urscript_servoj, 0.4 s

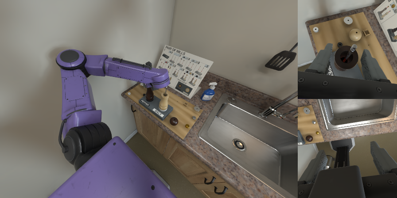R joints 142 0 18 26 59 -160 79, 553 -199 487, 0 0 -100, 0 -100 0, 94. L joints 137 63 45 126 26 117 75, 485 371 188, 37 59 -72, 85 -53 0, 61. Torso joints 804. Base. Head 41 49. Camera 109 52 603, 50 43 -75, 66 -75 0
servoj([2.4811, -0.0030, 0.3090, 0.4495, 1.0245, -2.7949, 1.3848]) # right
rq_move(0) # right
servoj([2.3961, 1.0919, 0.7826, 2.1957, 0.4471, 2.0459, 1.3054]) # left
rq_move(90) # left
set_torso([0.804])
set_base([0.000, 0.000, 0.0000])
set_head([0.7161, 0.8492])

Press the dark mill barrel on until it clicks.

servoj([2.4797, -0.0036, 0.3093, 0.4471, 1.0267, -2.7977, 1.3874]) # right
servoj([2.4308, 1.0891, 0.7891, 2.1864, 0.4662, 2.0670, 1.2678]) # left
set_base([0.000, 0.000, 0.0001])
